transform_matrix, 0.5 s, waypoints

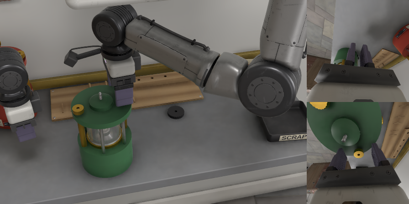R 173 64 197, 0 0 -100, 100 9 0, 68. L 151 290 131, 1 0 -100, 98 21 1, 16. Base. Camera -558 140 786, 74 -16 -65, -21 -98 0
right matrix: -0.088 0.996 -0.001 0.173 0.996 0.088 0.001 0.064 0.001 -0.001 -1.000 0.197; gripper: 0.068
left matrix: -0.213 0.977 0.009 0.151 0.977 0.213 -0.003 0.290 -0.005 0.008 -1.000 0.131; gripper: 0.016
base: 0.000 0.000 0.000

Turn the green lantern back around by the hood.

right matrix: 0.493 0.870 0.000 0.169 0.870 -0.493 -0.003 0.074 -0.003 0.001 -1.000 0.196
left matrix: -0.213 0.977 0.009 0.151 0.977 0.213 -0.004 0.290 -0.005 0.008 -1.000 0.131
